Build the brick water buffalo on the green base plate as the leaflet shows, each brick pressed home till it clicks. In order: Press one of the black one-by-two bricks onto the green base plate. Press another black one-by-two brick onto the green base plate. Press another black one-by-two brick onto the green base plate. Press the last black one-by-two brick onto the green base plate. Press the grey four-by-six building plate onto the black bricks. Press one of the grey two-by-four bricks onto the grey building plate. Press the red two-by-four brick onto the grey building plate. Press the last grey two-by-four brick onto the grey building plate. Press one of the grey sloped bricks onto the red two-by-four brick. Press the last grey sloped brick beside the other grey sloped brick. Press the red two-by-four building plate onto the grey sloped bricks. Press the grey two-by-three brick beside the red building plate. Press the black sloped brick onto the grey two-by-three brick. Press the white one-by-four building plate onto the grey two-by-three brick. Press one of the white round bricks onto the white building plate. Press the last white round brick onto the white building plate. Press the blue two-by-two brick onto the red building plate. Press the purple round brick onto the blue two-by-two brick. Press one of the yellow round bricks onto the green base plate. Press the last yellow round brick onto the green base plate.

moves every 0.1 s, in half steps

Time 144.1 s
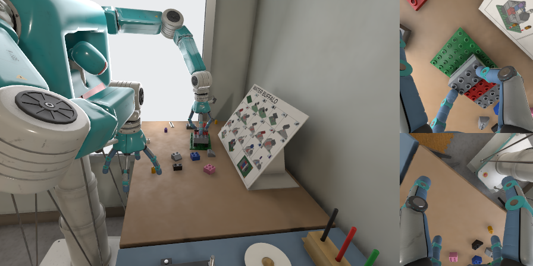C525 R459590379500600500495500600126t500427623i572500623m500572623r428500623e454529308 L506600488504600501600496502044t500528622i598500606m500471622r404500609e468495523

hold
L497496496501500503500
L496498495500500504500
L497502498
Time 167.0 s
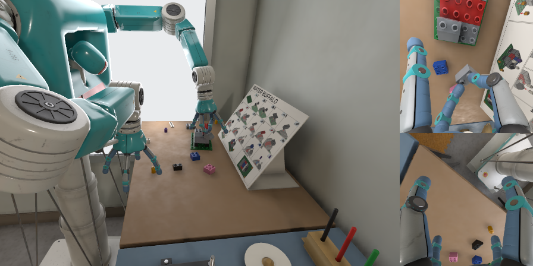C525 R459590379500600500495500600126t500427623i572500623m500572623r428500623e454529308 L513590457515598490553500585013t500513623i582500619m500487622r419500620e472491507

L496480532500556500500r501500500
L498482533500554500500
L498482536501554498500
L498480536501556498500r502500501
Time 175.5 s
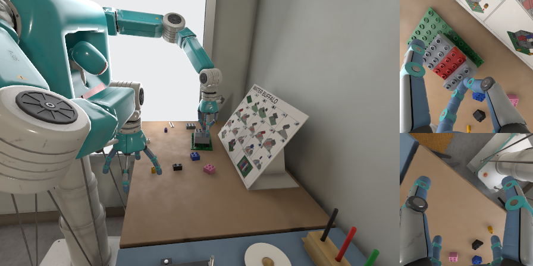C525 R459590379500600500495500600126t500427623i572500623m500572623r428500623e454529308 L512594472500600500600500502000t500503621i579500620m500497622r425500622e471499514

L497494501t500475477i498500501m500537459
L498478508500494500500t500486486i504500498m500525475r495500498e501480503
L501462519500486500500t500511499i511500493m500497495r488500494
L501468547502474501500t500530502i511500493m500470502r483500489
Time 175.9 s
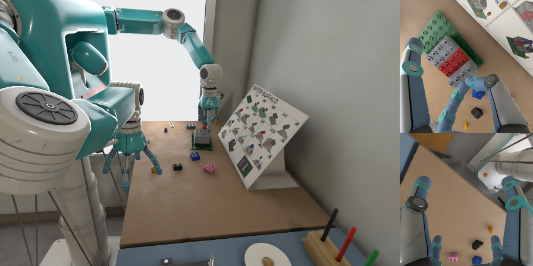C525 R459590379500600500495500600126t500427623i572500623m500572623r428500623e454529308 L513590475500600500600500510000t500509620i584500617m500497619r417500618e470495516

L503484573502462501500i511500492m500466504r486500490
L503496584502452501500t500521502i509500494r490500492
L503504584503444502500i506500495m500486501r494500495e487496536
L504506580503442502500t500503500i505500496m500495500e488498530
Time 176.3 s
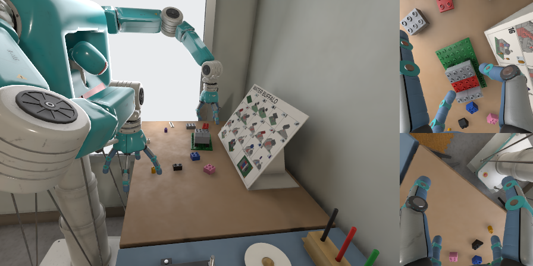C525 R459590379500600500495500600126t500427623i572500623m500572623r428500623e454529308 L514589491498600502591501541055t500534623i595500610m500466624r406500610e467493525

L506506576503444502500m500499500e487500527
L503506577503444502500t500499500i503500497
L506504576503444502500m500501500
L504506575503444504500
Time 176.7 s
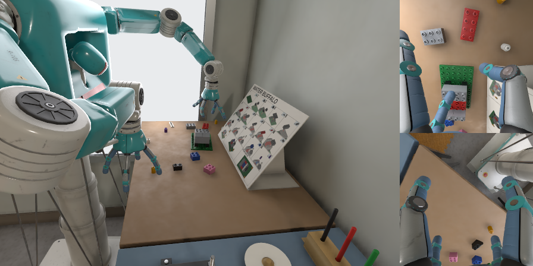C525 R459590379500600500495500600126t500427623i572500623m500572623r428500623e454529308 L515591510495600503561500579056t500534623i595500610m500465624r404500609e465494531

L504508575503444504500t500499500
L503516577503446504500t500499500i502500498m500501499
L500528573503450504500e494532510
L499540555501458503500e501538498
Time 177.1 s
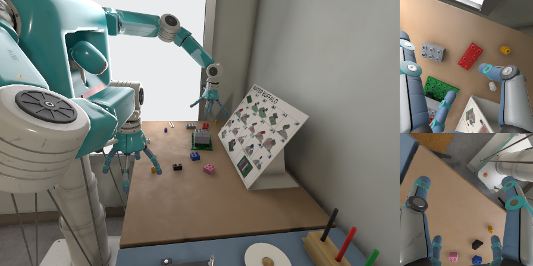C525 R459590379500600500495500600126t500427623i572500623m500572623r428500623e454529308 L516596526491600502526500597054t500534623i594500610m500467623r404500609e462499536

L497548530502468501500i502500498
L495546513502480501500
L497534505500488500500
L497518501500494500500
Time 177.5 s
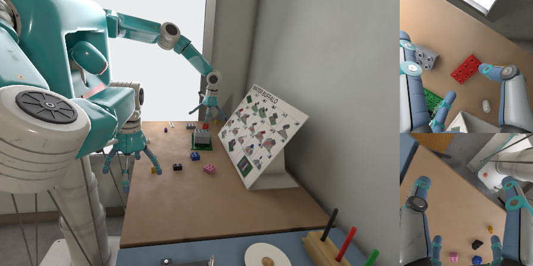C525 R459590379500600500495500600126t500427623i572500623m500572623r428500623e454529308 L515606529490599501512500599054t500534623i594500611m500467623r404500609e463508534

L498504499
hold
hold
L495516502
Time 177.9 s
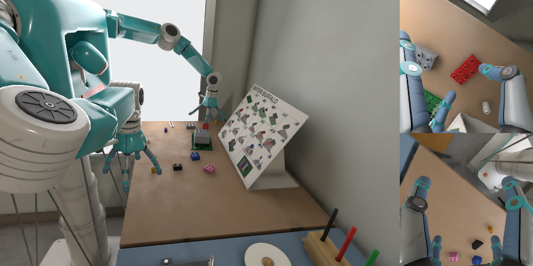C525 R459590379500600500495500600126t500427623i572500623m500572623r428500623e454529308 L515606529490600502512499599054t500534623i594500611m500467623r404500609e463509533

L492534502498500499500
L493532501
L497518501
L498510499
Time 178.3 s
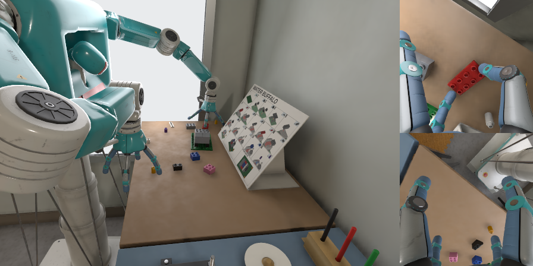C525 R459590379500600500495500600126t500427623i572500623m500572623r428500623e454529308 L514613529490600501511500599054t500534623i594500611m500467623r404500609e462514532

L498504499
L498500499
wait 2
Lt500496500m500503500
Lt500488500m500511500
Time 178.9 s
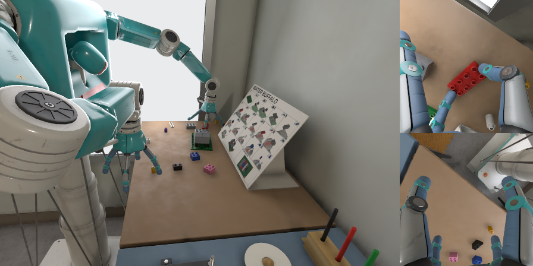C525 R459590379500600500495500600126t500427623i572500623m500572623r428500623e454529308 L514614529490600501512500599052t500533623i594500611m500467623r404500609e462515532

Lt500488500
Lt500496500m500501500
L498496499t500493496i501500499m500511496r502500502
L501478498500502500500t500495496m500509496
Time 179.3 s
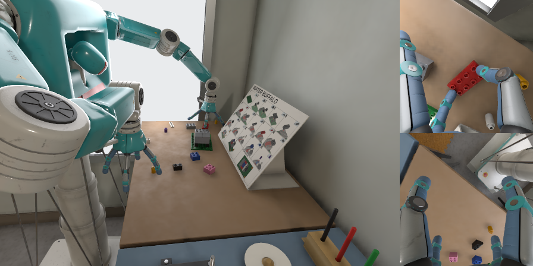C525 R459590379500600500495500600126t500427623i572500623m500572623r428500623e454529308 L514613529490600501512500599045t500527624i594500611m500470623r404500609e462515532

L504452497500508500500t500493497i500500499m500511497r503500503
L504428493500522500500t500494499i500500499m500509498r504500503e505440512
L501418482502538501500t500492498m500510497r504500503
L499426461502548501500t500494498i501500499m500509497
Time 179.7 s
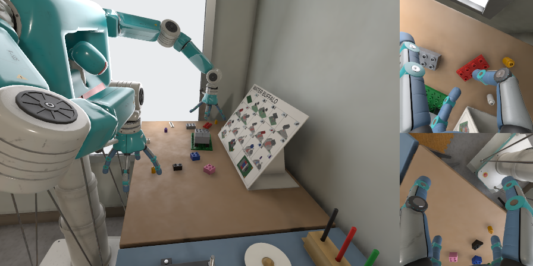C525 R459590379500600500494500600126t500427623i572500623m500572623r428500623e454529308 L515600527490600503527500596027t500520621i590500614m500480620r409500612e463503535

L494444442500554500500t500494498m500508497r502500502
L490464440500550500500t500501503i506500494m500498504r494500496
L494484465500528500500m500496504
Lt500501503m500497504
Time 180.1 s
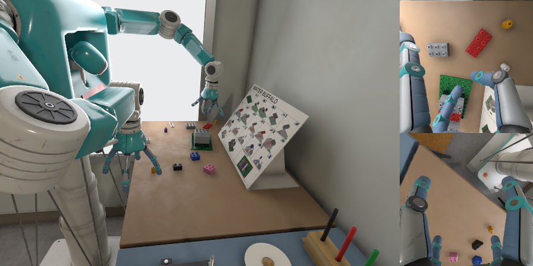C525 R459590379500600500495500600126t500427623i572500623m500572623r428500623e454529308 L514592516492599506557500582023t500519622i591500613m500482622r406500611e463496534

L499498502t500495498i505500496m500507497r498500498
Lt500482490i502500498m500525485r501500500
L500496500500498500500t500505501i503500497m500494501r498500498
L505486503500488500500t500519503i503500497m500479504r497500497
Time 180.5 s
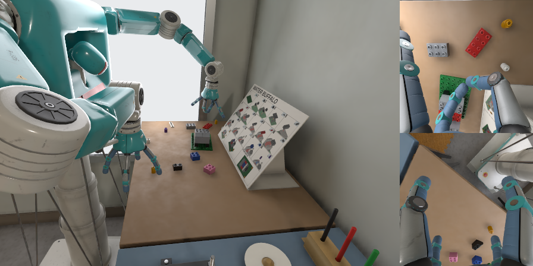C525 R459590379500600500495500600126t500427623i572500623m500572623r428500623e454529308 L514592516492599506557500582001t500509618i594500611m500495616r408500612e463496534

L511480509500476500500t500524505m500472507r497500497
L517486514500460500500r497500497
L521498516500448500500
L521504516500444500500
